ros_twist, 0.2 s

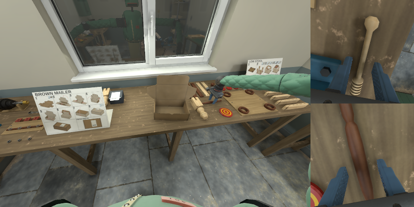R 858 -522 27, 0 0 -100, 98 22 0, 48. L 427 1135 28, -1 0 -100, -98 -17 1, 33. Base. Head 0 43. Camera 144 4 666, 73 0 -69, 0 -100 0

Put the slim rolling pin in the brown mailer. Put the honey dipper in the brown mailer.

right_twist: {linear: {x: 0.001, y: 0.000, z: -0.052}, angular: {x: 0.00, y: 0.00, z: 0.00}}
right_gripper: {position: 0.048}
left_twist: {linear: {x: 0.001, y: -0.003, z: -0.052}, angular: {x: 0.00, y: 0.00, z: 0.00}}
left_gripper: {position: 0.033}
cmd_vel: {linear: {x: 0.000, y: 0.000}, angular: {z: 0.00}}
head: {pan: 0.00, tilt: 0.00}
